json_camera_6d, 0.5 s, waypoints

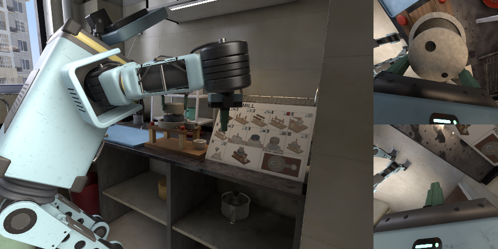R 133 11 791, 0 98 19, 99 -3 12, 0. L -64 -87 1169, -1 98 20, 96 -5 28, 107. Base. Camera 363, 1 -98 -19
{"right": {"position": [0.133, 0.011, 0.791], "rotation": [-0.125, -0.193, 0.973, 0.992, -0.029, 0.122], "gripper": 0.000}, "left": {"position": [-0.064, -0.087, 1.169], "rotation": [-0.284, -0.190, 0.940, 0.959, -0.047, 0.280], "gripper": 0.107}, "base": [0.000, 0.000, 0.000]}

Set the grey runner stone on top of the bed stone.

{"right": {"position": [0.132, 0.011, 0.790], "rotation": [-0.125, -0.193, 0.973, 0.992, -0.029, 0.122], "gripper": 0.000}, "left": {"position": [-0.064, -0.068, 1.172], "rotation": [-0.284, -0.196, 0.939, 0.959, -0.048, 0.280], "gripper": 0.097}, "base": [0.000, 0.000, 0.000]}
